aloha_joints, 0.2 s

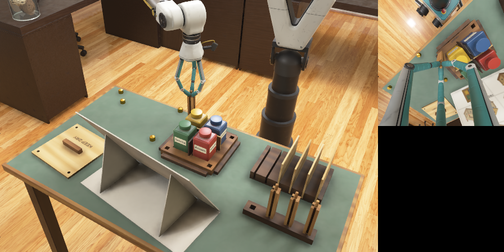R joints 62 86 -75 137 -102 82 -140, 269 -291 959, 0 0 -100, 98 20 0, 4, tips 0 -8 199, 7 4 199, -7 4 199. Torso joints 438. Base. Camera 1285 149 1691, -71 -32 -62, -41 91 0
[1.075, 1.495, -1.308, 2.391, -1.775, 1.437, -2.443, 0.02, 0.000, -0.008, 0.199, 0.007, 0.004, 0.199, -0.007, 0.004, 0.199, 0.438, 0.000, 0.000, 0.000]

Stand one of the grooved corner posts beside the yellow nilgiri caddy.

[1.065, 1.474, -1.316, 2.396, -1.810, 1.447, -2.414, 0.00, 0.000, -0.003, 0.197, 0.000, 0.000, 0.196, 0.002, -0.001, 0.195, 0.438, 0.000, 0.000, 0.000]
